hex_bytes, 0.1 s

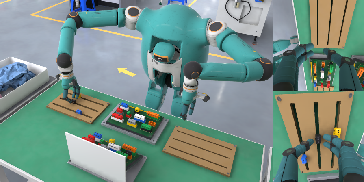R -332 838 1090, 2 100 4, 45 -5 89, 26, tips 0 -22 145, 12 21 147, -12 21 147. L 233 739 855, 4 100 6, -48 7 -87, 25, tips 0 22 145, 12 -21 146, -12 -21 147. Base. Camera 880, 1 58 81, 100 -2 0

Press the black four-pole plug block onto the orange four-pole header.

7FF7FF81C800800800CAB800800800800800800800800800800800800800800800CD1800800800800800800800800800800800800
